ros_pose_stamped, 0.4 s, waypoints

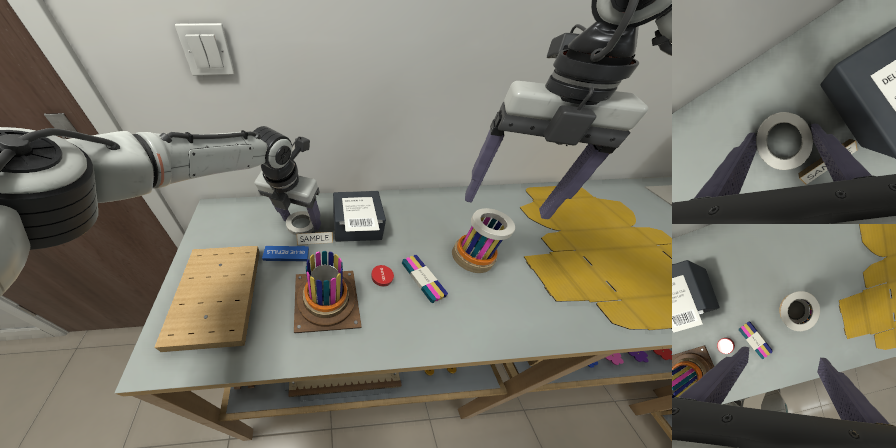R 441 -319 1047, 0 0 -100, -45 -89 0, 102. L 647 31 835, 25 -13 -96, -46 -89 0, 80. Base. Camera 150 -9 1321, 69 -7 -72, -11 -99 0
right_pose: {position: {x: 0.4407, y: -0.3193, z: 1.0467}, orientation: {x: 0.972, y: -0.233, z: 0.002, w: 0.000}}
right_gripper: {position: 0.1016}
left_pose: {position: {x: 0.6472, y: 0.0312, z: 0.8349}, orientation: {x: 0.963, y: -0.232, z: 0.136, w: 0.033}}
left_gripper: {position: 0.0800}
base: {forward: 0.0000, left: 0.0000, turn_left: 0.000}

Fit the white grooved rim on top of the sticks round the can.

right_pose: {position: {x: 0.4409, y: -0.3188, z: 1.0465}, orientation: {x: 0.972, y: -0.234, z: 0.006, w: 0.000}}
left_pose: {position: {x: 0.6472, y: 0.0313, z: 0.8484}, orientation: {x: 0.964, y: -0.231, z: 0.131, w: 0.033}}
left_gripper: {position: 0.0740}
base: {forward: -0.0005, left: 0.0001, turn_left: 0.000}
